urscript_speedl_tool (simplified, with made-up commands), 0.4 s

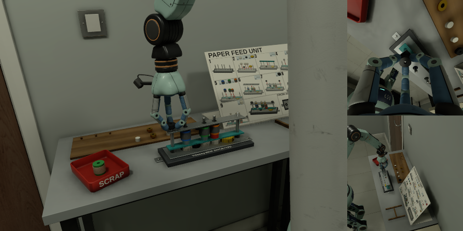R -24 251 635, 0 100 0, 79 0 62, 22, tips 0 -18 146, 16 10 146, -16 10 146. Base. Camera 357, -2 34 94, 100 7 0

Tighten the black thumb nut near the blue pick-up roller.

speedl(in_tool([-0.001, 0.002, 0.000, 0.01, 0.00, 2.21]), a=5)
rq_move(243)
set_thumb([0.000, 0.000, 0.000])
set_index([0.000, 0.000, 0.000])
set_middle([-0.003, -0.001, 0.000])
set_base([0.000, 0.000, 0.000])
